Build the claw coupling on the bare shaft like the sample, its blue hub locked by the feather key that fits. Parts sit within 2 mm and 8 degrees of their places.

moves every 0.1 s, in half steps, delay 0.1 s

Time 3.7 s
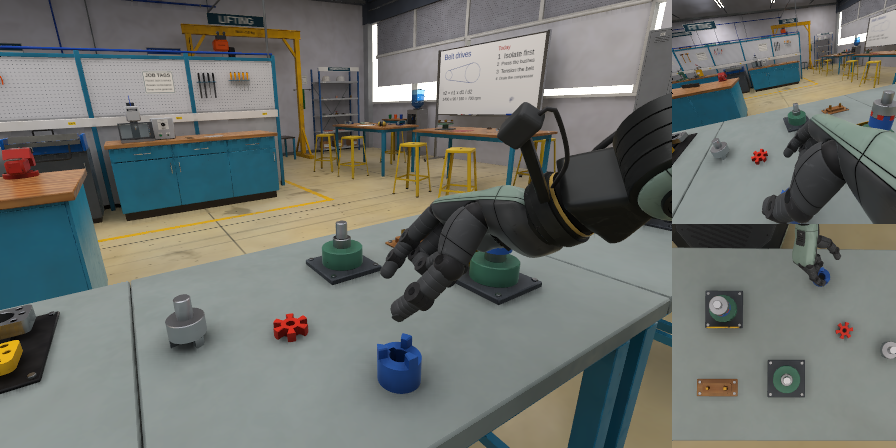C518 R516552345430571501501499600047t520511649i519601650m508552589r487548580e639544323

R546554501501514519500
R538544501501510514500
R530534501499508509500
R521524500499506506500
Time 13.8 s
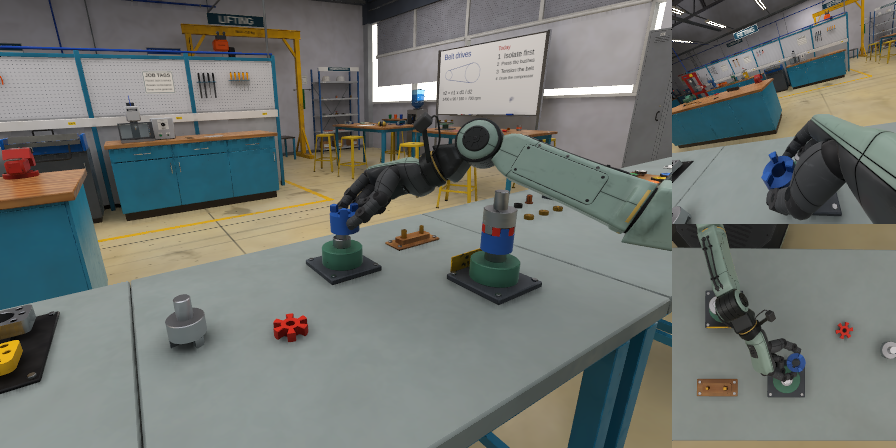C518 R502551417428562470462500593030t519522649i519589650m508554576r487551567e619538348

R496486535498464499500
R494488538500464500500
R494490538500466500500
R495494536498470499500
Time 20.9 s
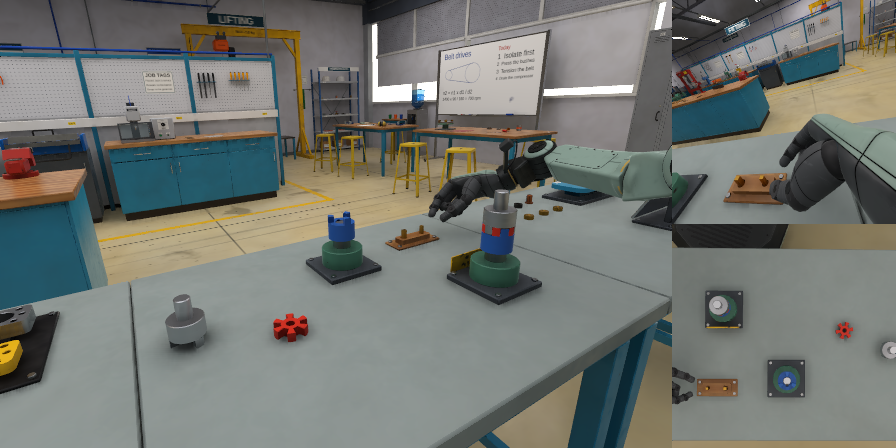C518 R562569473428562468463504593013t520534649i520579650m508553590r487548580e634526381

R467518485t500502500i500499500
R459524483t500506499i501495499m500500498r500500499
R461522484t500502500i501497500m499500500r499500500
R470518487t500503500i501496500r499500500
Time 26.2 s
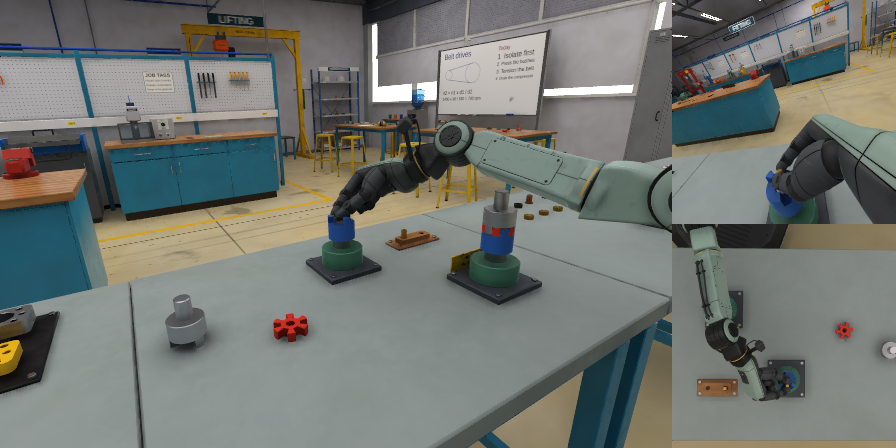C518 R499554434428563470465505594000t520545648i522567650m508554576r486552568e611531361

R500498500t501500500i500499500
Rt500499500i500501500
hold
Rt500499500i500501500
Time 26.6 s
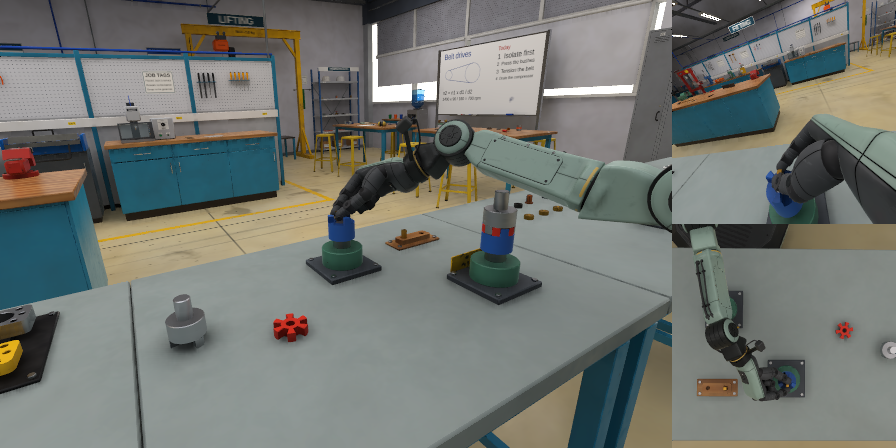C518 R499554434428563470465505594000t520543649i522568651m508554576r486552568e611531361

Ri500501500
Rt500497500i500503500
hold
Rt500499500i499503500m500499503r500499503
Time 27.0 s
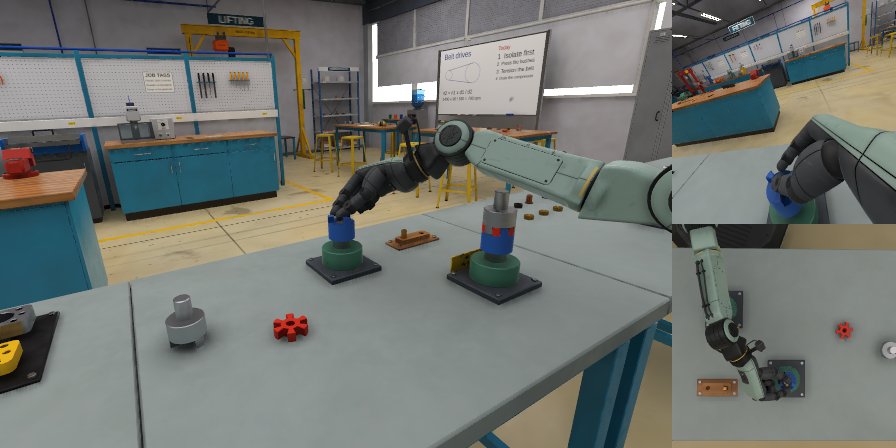C518 R499554434428563470465505594002t520541649i522570650m508554576r486552568e611531361

Rm500498505r500499506
R501496498m500498505r500499506
R500484488m500498505r500499506
R497474473501502498500t500498500i500501500m500498505r501498505
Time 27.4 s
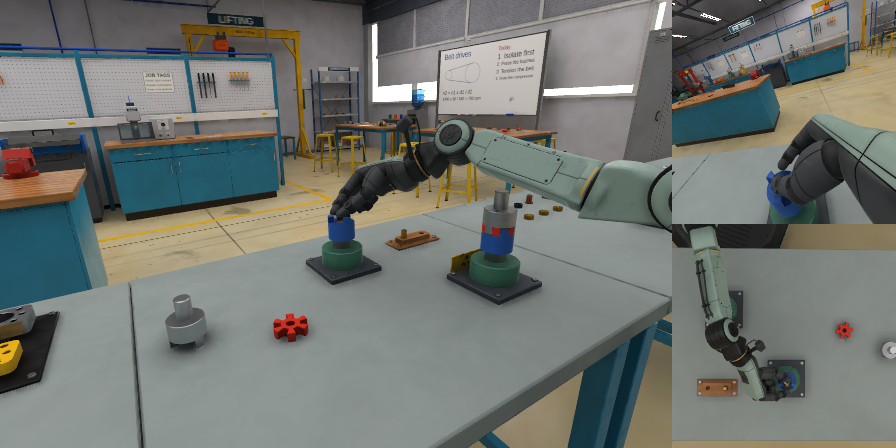C518 R499554434428563470465505594002t520541649i521572651m508552581r486551573e611531361

R493476448501504498500t500495500i500504500m500499504r501498504
R489486422502506497500t500492500i499508500m500500503r500499503
R487500407504508498500t500490500i499510500m500501502
R485516401504508498500t500489500i498511500m500501502
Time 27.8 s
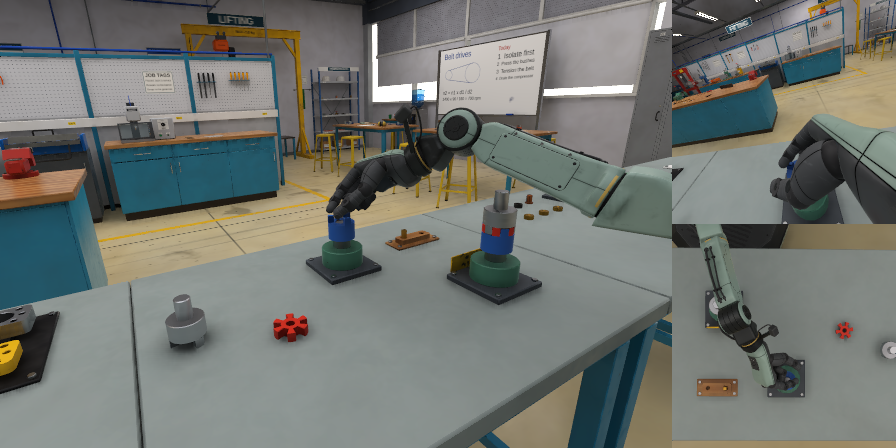C518 R497549421428565474469504595011t520535649i521578650m508550586r487548579e613534354

R488528401503508495500t500489500i499511500m500501502
R489532403503508495500t500489500i499511500
R487538407505508496500t500489500i500511499m500501502
R486544411505508496500t500488500i500511499
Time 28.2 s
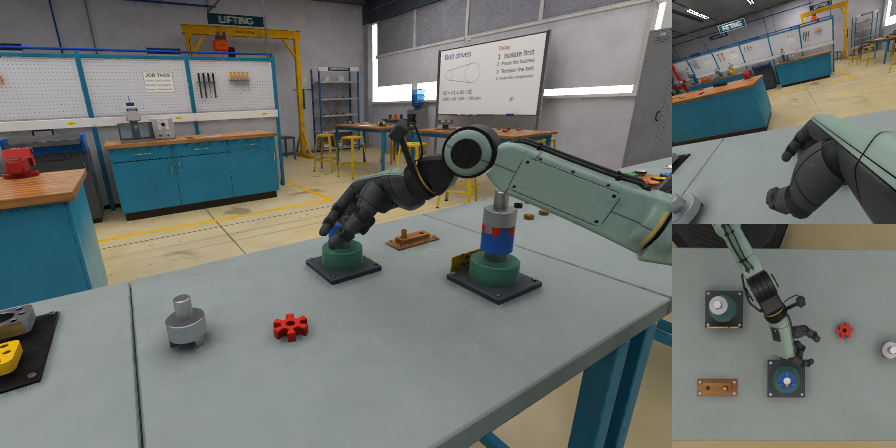C518 R495556399429568481476502597032t519521649i519592651m508552589r486548580e617539340

R490546421502508497500
R491544432502506497500i500504500
R492540447501504498500
R496534459499504497500
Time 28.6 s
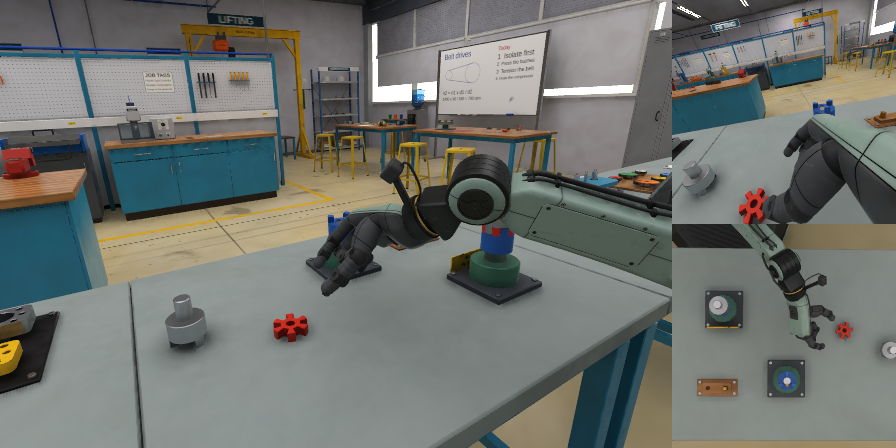C518 R492565383430570487482499598047t520511649i520602650m508552590r486548580e621541332

R496524470
R497516482
R499510490
hold
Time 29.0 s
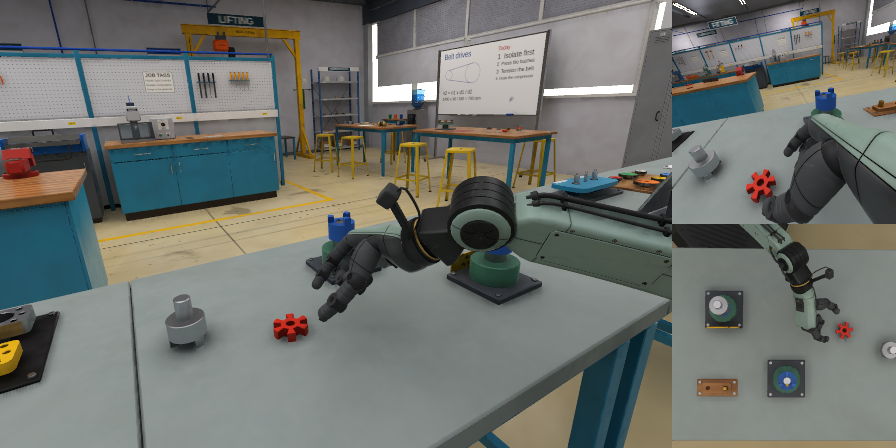C518 R492571377430571488483500599047t520511649i520602650m508552590r486548580e622541330

hold
R499500502t500501500i500499500
R489508498t500502500i500498500
R477518496t500507500i500494500m500500498r500500499
R467528493t500501500i500498500m499500500r501500500
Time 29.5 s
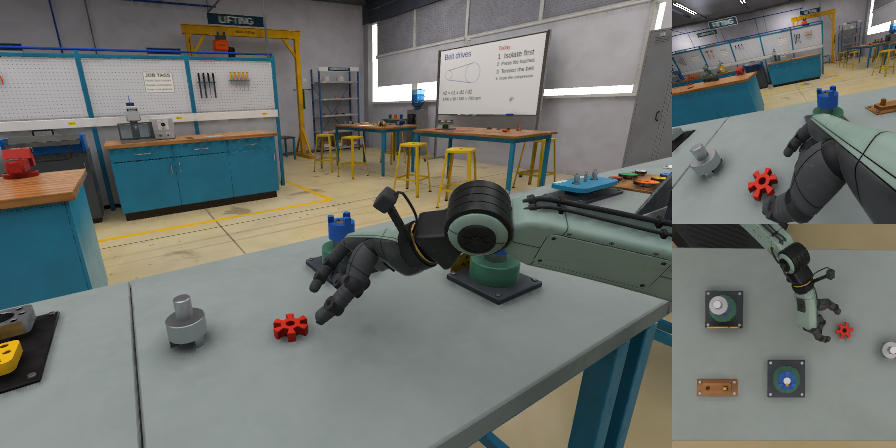C518 R490572377430571488483500599045t520512649i520600650m508552590r486548580e621541330

R463530492t500504500i500495500m499500500
R468526495t500499500i500501500m500500501r500500501
R474522497t500501500i500499500
R481516496t500504500i500496500
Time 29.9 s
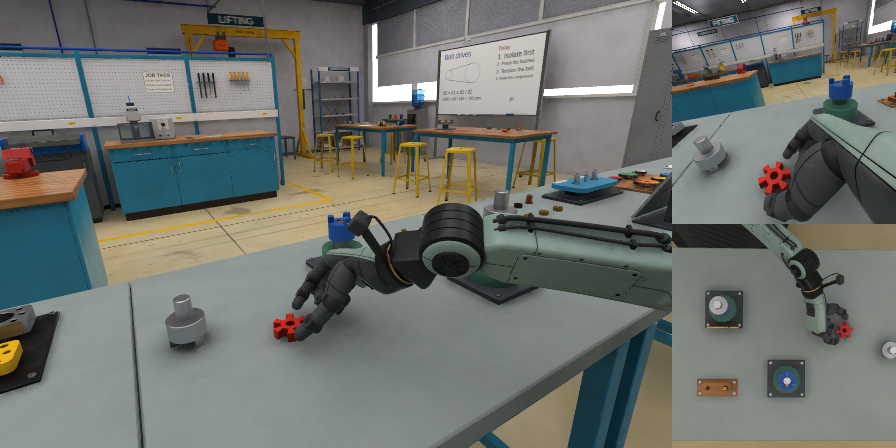C518 R482578375430571488483500599040t520515649i520597650m508552590r487548580e614539331

R488512497
R494506499t500504500i500495500
Rt500504500i500495500
Rt500504500i500495500
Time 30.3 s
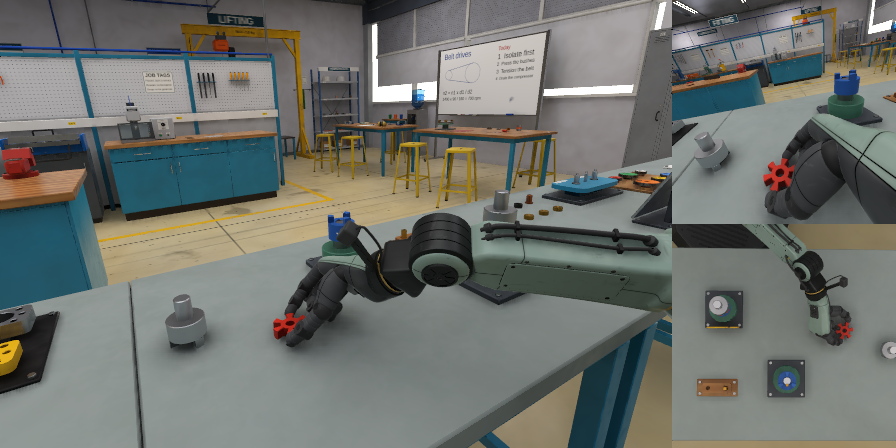C518 R480580375430571488483500599034t520519649i520592650m508552590r487548580e611538332

Rt499500500i500499500
Rt500507499i501494499m500500498r500500498
Rt501514498i502487498m500499496r500500496
R500498500t501518497i502483497
R501480503m500500496r500500496
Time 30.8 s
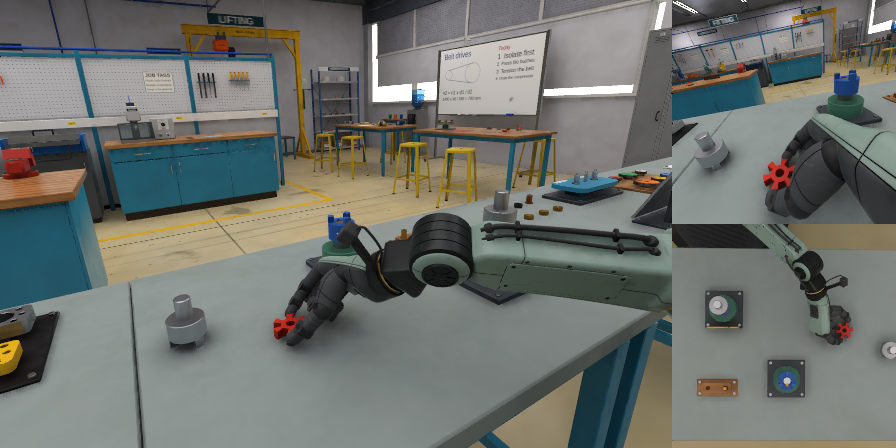C518 R480580375430571488483500599031t520521649i520590650m508552587r487548577e611538332

R502460508500502500500t501518497i502482497m500500496r500500497
R509444521500504500500m500500496r500500497
R515436539500504500500m500500496r500501497
R522438559500506500500m500500496r500501497
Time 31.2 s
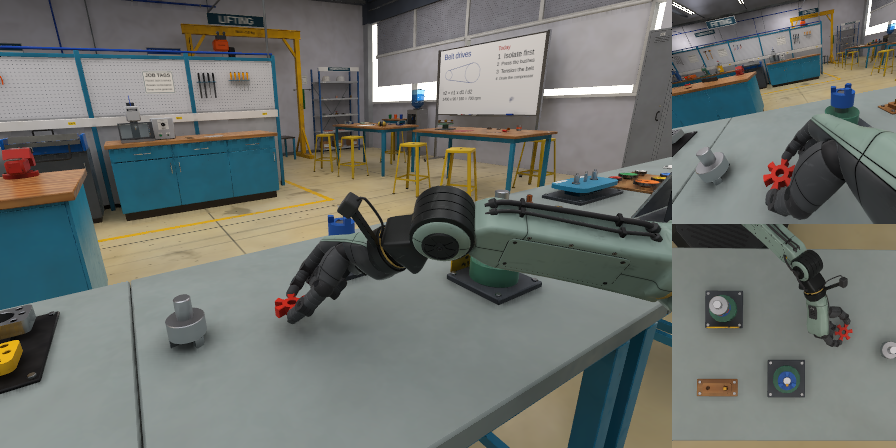C518 R481571378430571489485500599030t520521649i520589650m508552582r487549573e612538332

R527446573500508500500
R531450582500508500500m500501497r500501497
R532454585500508500500
R530456584500508500500
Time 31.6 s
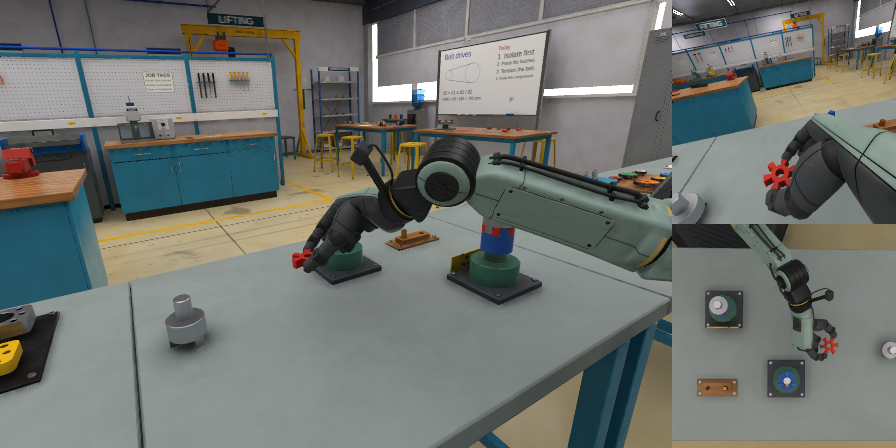C518 R487559395430571493491500600031t520521649i520589650m508552578r487550569e612538336

R530456584501508498500m500501498r500501498
R532458585503508499500
R533466583500508500500
R529476577500508500500
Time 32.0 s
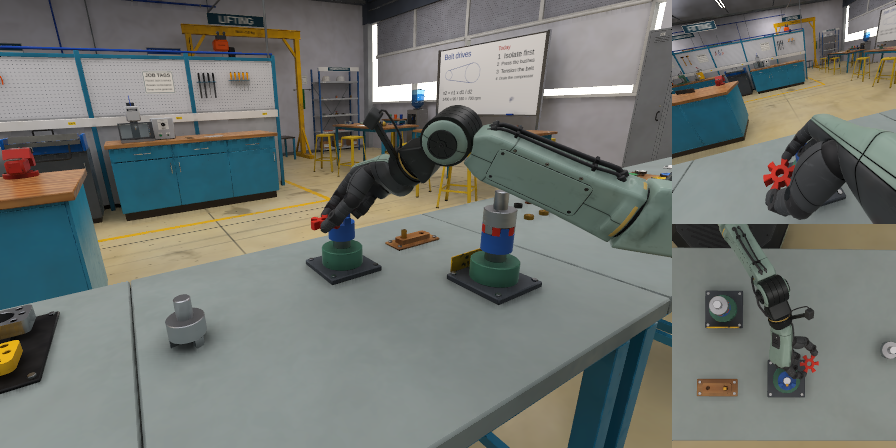C518 R495550414430571497496500600031t520521649i520589650m508554575r486551567e610536343

R526486571502506501500
R522496559500504500500
R517504547500504500500
R512510528
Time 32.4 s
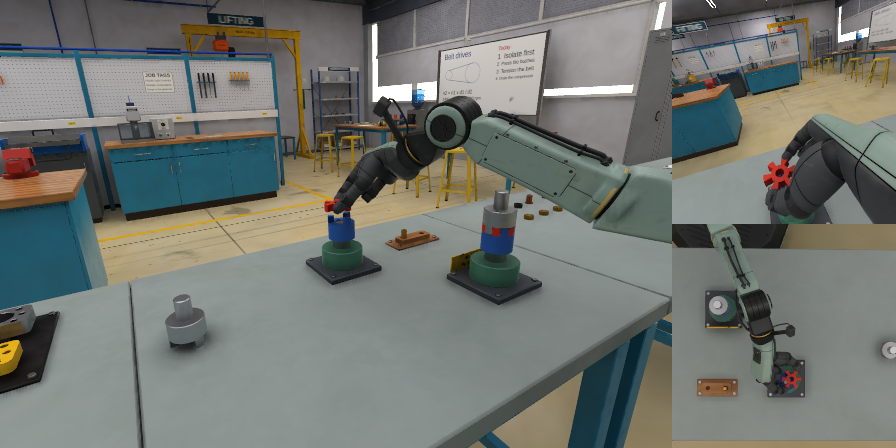C518 R500547429429571500500500600031t520521649i520589650m508554575r486551567e610535349

R506512513
R502508504
hold
hold
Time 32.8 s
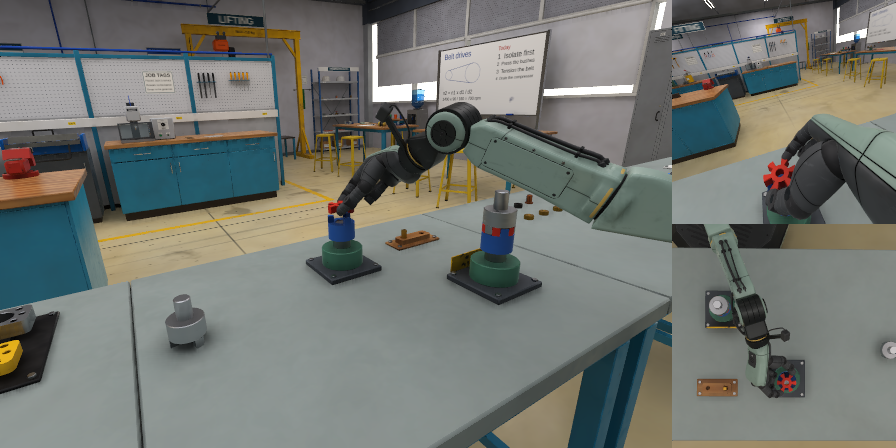C518 R501549432429571501501500600031t520521649i520589650m508554575r486551567e610534350

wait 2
R499502497
hold
R500504496
R500504496
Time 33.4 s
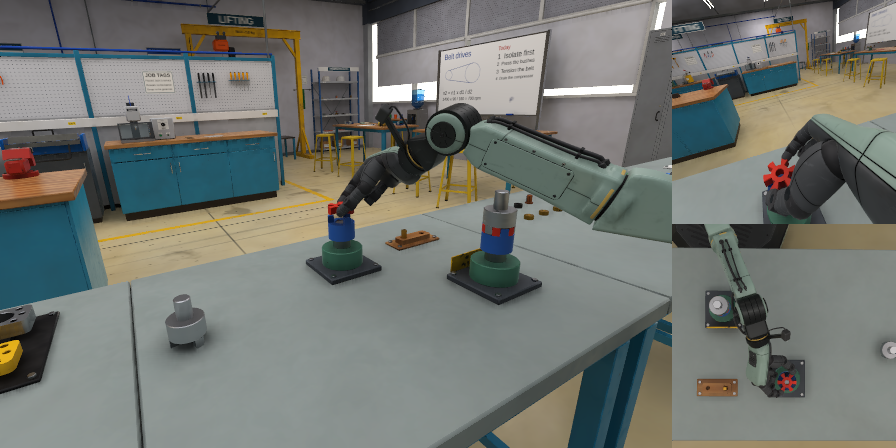C518 R501550432429571501501500600031t520521649i520589650m508554575r487551567e610535350

R499506497
R500508500
R500510500
R500510500
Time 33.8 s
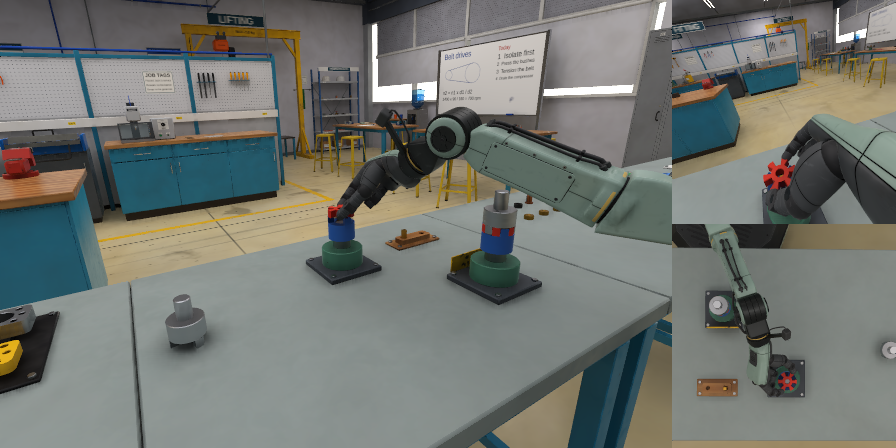C518 R501551431429571501501500600031t520521649i520589650m508554575r486551567e611535350

R500510500
R500508500
R500508500
R500508500
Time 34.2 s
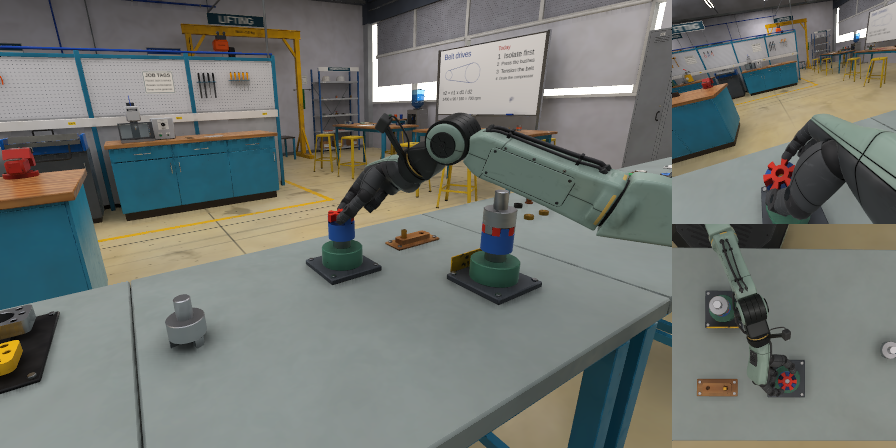C518 R501553431429571501501500600031t520521649i520589650m508554575r486551567e611535349

R500508500
R500506500
hold
hold
R500502500t501509499i501491499
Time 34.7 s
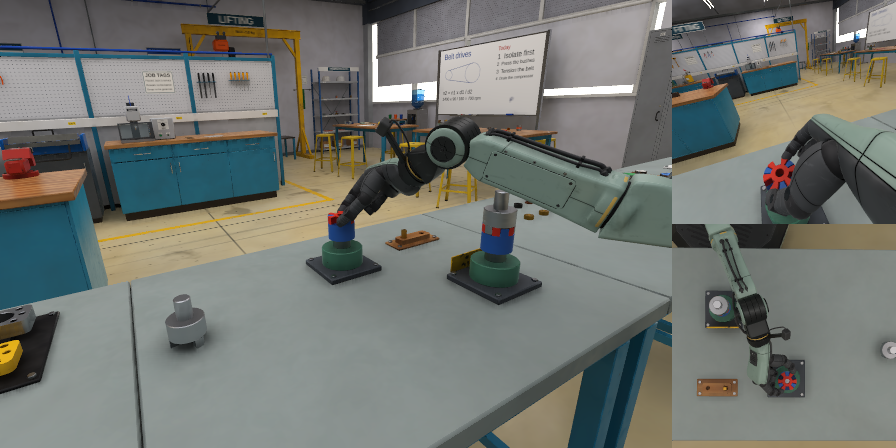C518 R501554431429571501501500600032t520521649i520590650m508554575r486551567e611535349

R500500500t499500500i499500500
Rt500499500i500501500
R500500500
Rt500499500i501500500
Ri500501500
Rt500495500i500505500m500500501r500500501
Rt500494500i500508500m500499506r500498506
Ri500506500m500498509
Rt499498500m500498509r500499506
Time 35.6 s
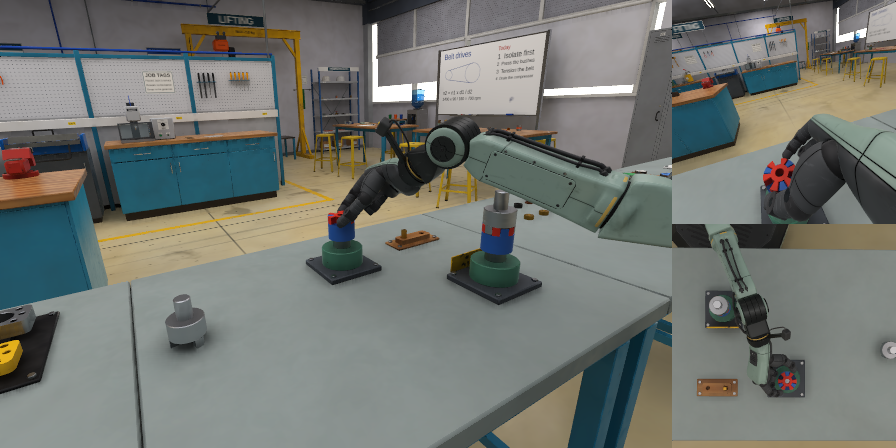C518 R501555431429571501501500600040t520515649i520596650m508553577r487550569e611535349

R500494500m500500507r500499507
R499476497m500501505
R492460491502498501500t500498500i499502500
R476460470501496503500t500497500i499503500r500500502
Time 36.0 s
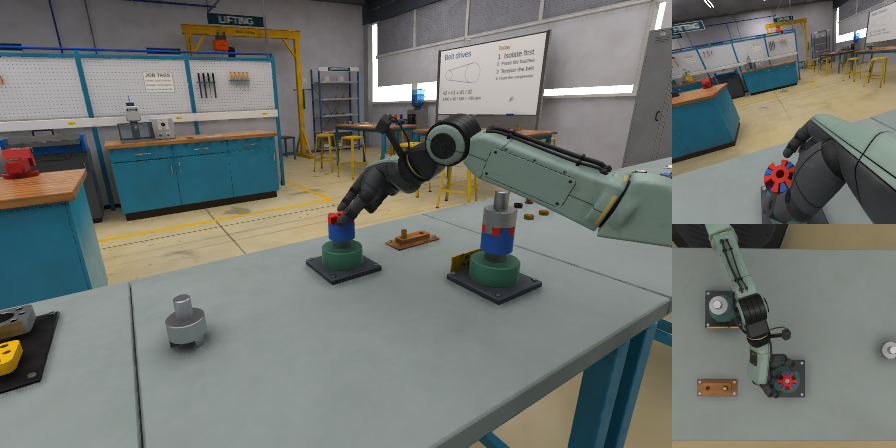C518 R501554431429571501501500600043t519513649i520599650m508552587r487549577e611535349

R461472448500494504500i500502500m500500501r500500501
R448494431500492504500t500499500
R440514419499492506500
R439524418499492509500
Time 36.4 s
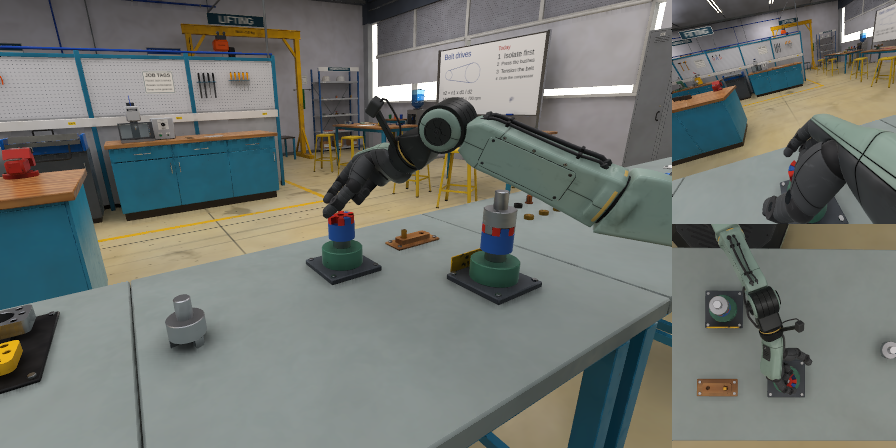C518 R493546420427569498497499600047t519511649i520601650m508552590r487548580e608535347

R440526419499490509500
R442526420498490508500
R440528419498490508500
R440534419499490509500
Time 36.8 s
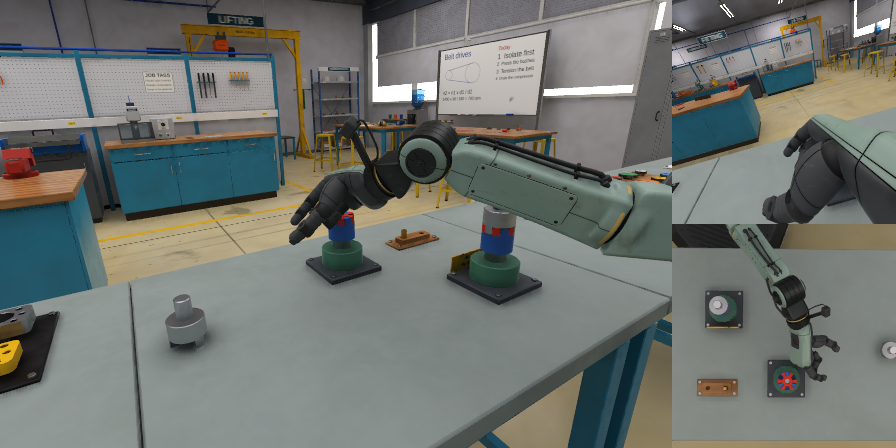C518 R479552402424564492490500599047t519511649i520601650m508552590r487548580e605535341

R444538424499490509500
R449540432499492506500
R456538440499494506500
R463536451498494503500
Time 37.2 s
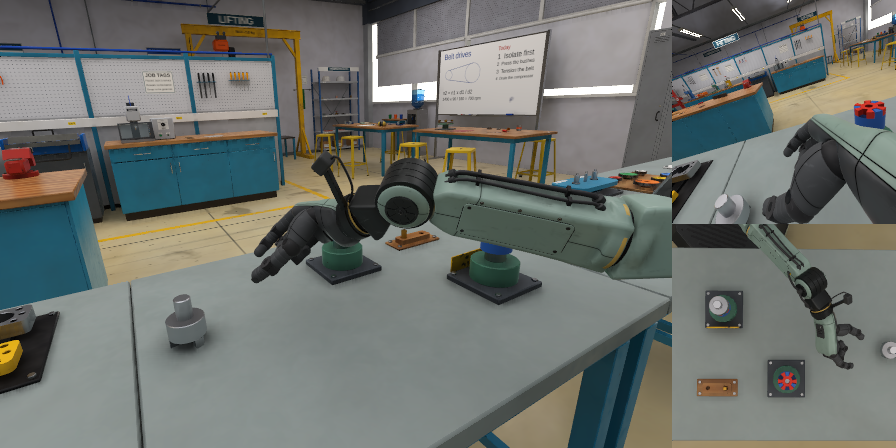C518 R466560385421560487483499599047t519511649i520601650m508552590r487548580e601533337

R473532463499496502500
R480522475499498502500
R488514481499498502500
hold
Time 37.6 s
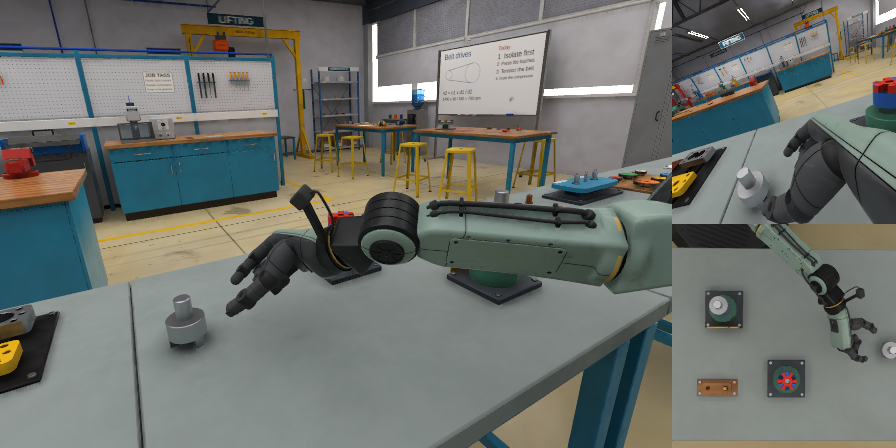C518 R459567376420558484480500598047t519511649i520601650m508552590r487548580e596531335

R501502498
hold
hold
R483506497t500502500i500498500
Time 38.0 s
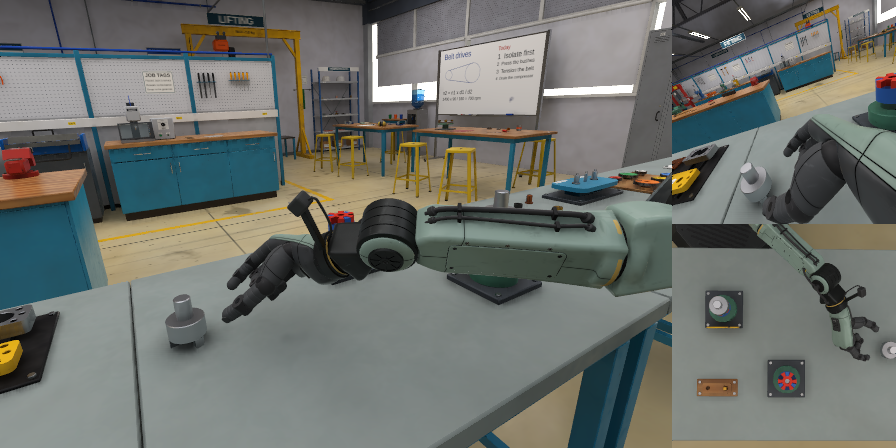C518 R458568374420558483479500598047t519511649i520601650m508552590r487548580e596531335

R466514494t500504500i500497500
R455518490t501513499i501488499m500500497r500500498
R450522490t501501500i500499500m499500500r500500501
R455520490t500498500m500500501r500500501
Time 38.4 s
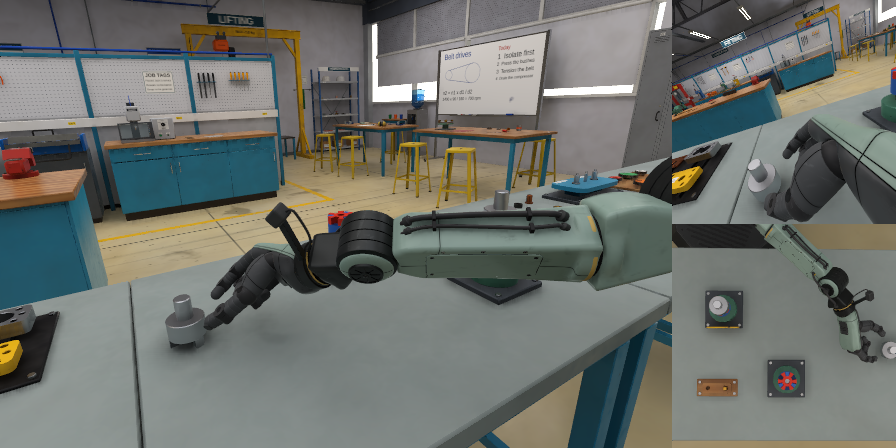C518 R450571373420557483479500598035t520519648i520594650m508552588r487548579e589527335

R461516491t499500500i499499500r500500501
R472512493t500504500
R481508496t500505500i500495500
R492506498t500505500i500495500
